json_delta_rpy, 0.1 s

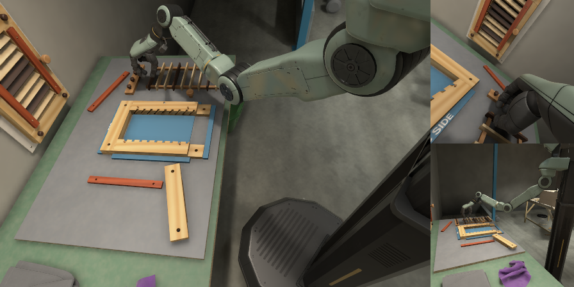R 821 1 96, 7 6 -100, 81 57 9, 15, tips 20 39 149, 31 73 150, 8 72 150, -13 49 79. Base. Camera 16 401 746, 44 -38 -81, -74 -66 -10

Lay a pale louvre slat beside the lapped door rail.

{"arm": {"position": {"x": 4.7, "y": -16.8, "z": -7.8}, "rotation": {"roll": 0.3, "pitch": -0.3, "yaw": 0.1}, "grip": 0.11, "thumb": {"thumb_x": 0.0, "thumb_y": -1.3, "thumb_z": 0.4}}}
